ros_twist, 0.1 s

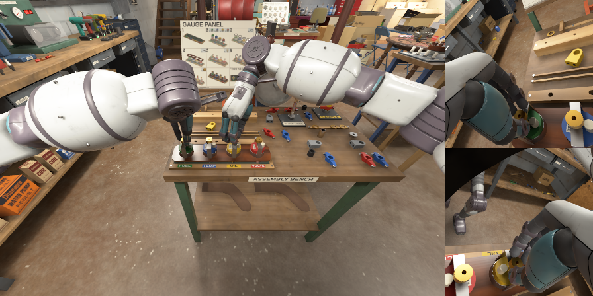R 692 -41 103, -4 5 -100, -79 60 6, 15, tips 21 40 153, 34 76 155, 9 75 155. L 688 130 102, 5 2 -100, -86 -50 -5, 16, tips 21 -40 153, 33 -76 154, 9 -75 155. Base. Head 0 43. Camera 264 0 450, 73 0 -68, 0 -100 0

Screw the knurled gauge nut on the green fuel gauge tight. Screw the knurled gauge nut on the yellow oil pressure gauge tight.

right_twist: {linear: {x: -0.007, y: 0.007, z: 0.001}, angular: {x: 0.00, y: -0.01, z: -0.17}}
right_gripper: {position: 0.000}
right_thumb: {thumb_x: 0.001, thumb_y: -0.023, thumb_z: 0.001}
right_index: {index_x: 0.001, index_y: 0.024, index_z: 0.002}
right_middle: {middle_x: 0.000, middle_y: 0.024, middle_z: 0.002}
left_twist: {linear: {x: -0.004, y: 0.004, z: -0.002}, angular: {x: 0.05, y: -0.03, z: -0.25}}
left_gripper: {position: 0.011}
left_thumb: {thumb_x: 0.001, thumb_y: 0.023, thumb_z: 0.001}
left_index: {index_x: 0.000, index_y: 0.013, index_z: 0.001}
left_middle: {middle_x: 0.000, middle_y: -0.036, middle_z: -0.008}
cmd_vel: {linear: {x: 0.000, y: 0.000}, angular: {z: 0.00}}
head: {pan: 0.00, tilt: 0.00}
